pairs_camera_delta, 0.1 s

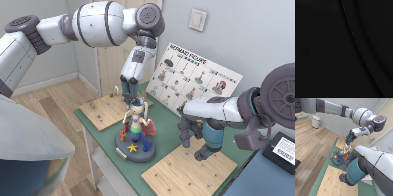R 107 115 423, -7 80 59, -52 -53 67, 8, tips 21 38 153, 23 78 155, 9 54 92. L -58 -2 613, -12 79 60, 18 -58 79, 0, tips 22 -45 153, 24 -71 155, 9 -56 79. Camera 609, 8 -79 -60

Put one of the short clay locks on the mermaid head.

R: position x=+0 y=+0 z=+0 grip=+1 thumb thumb_x=+0 thumb_y=+0 thumb_z=+0 index index_x=+0 index_y=+0 index_z=+0 middle middle_x=+0 middle_y=+0 middle_z=+0 | L: position x=+0 y=-1 z=-1 grip=+1 thumb thumb_x=+1 thumb_y=+0 thumb_z=+0 index index_x=+0 index_y=-1 index_z=+0 middle middle_x=+0 middle_y=+0 middle_z=+0
